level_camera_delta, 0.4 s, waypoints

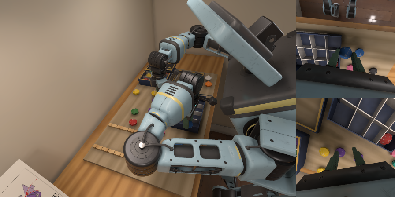R 10 618 743, 0 100 0, 30 0 -95, 42. L 120 598 528, 1 100 -1, -50 0 -87, 38. Base. Camera 693, -6 65 76, 100 9 0

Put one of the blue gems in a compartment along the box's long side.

R477504567501507501500 L539507572501487500498 B500500500
